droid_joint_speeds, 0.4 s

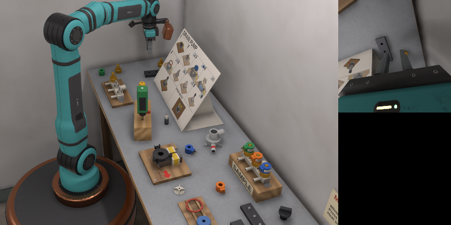R joints -10 -1 106 0 76 48, 627 97 120, 0 -1 -100, 62 79 -1, 29. Camera -685 -1194 1112, 60 53 -60, 67 -74 2

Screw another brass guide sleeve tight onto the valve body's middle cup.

[0.08, 0.21, -0.10, 0.00, -0.09, -0.56, 0.74]
